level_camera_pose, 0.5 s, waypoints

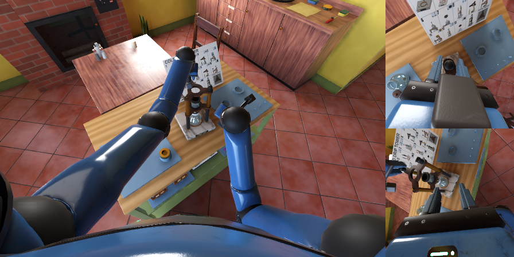R 131 544 420, 5 75 66, 81 35 -47, 45. L -20 589 706, 4 86 51, 100 0 -8, 37. Base. Head 3 57. Camera 917, 0 84 54, 100 0 0
R533636355505575566581535453045 L495647426504586551600500492037 B500500500 E500500

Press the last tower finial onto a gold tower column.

L490634424505587550600500491037
